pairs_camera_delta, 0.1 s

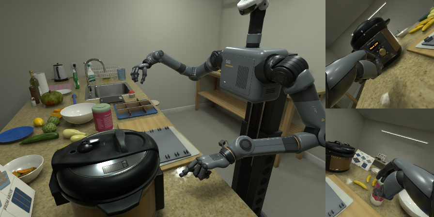R -150 -176 1145, -9 98 -16, -71 -17 -68, 27, tips 17 25 124, 25 68 125, 6 68 125, -13 40 67. L 126 271 699, -46 87 18, 82 34 45, 0, tips 35 -77 94, 29 -107 123, 6 -40 65, -13 -38 59. Base. Camera 598, -2 -92 -39

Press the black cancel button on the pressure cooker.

R: position x=+0 y=+0 z=+0 grip=+1 thumb thumb_x=+0 thumb_y=+0 thumb_z=+0 index index_x=+0 index_y=+0 index_z=+0 ring ring_x=+0 ring_y=+0 ring_z=-1 | L: position x=-24 y=+9 z=+20 rotation rx=-0.2 ry=-0.2 rz=+0.0 thumb thumb_x=+0 thumb_y=+0 thumb_z=+0 index index_x=+0 index_y=-4 index_z=-3 middle middle_x=+0 middle_y=+0 middle_z=+0 ring ring_x=+0 ring_y=+1 ring_z=+0 | base forward=+0 left=+0 turn_left=+0.0
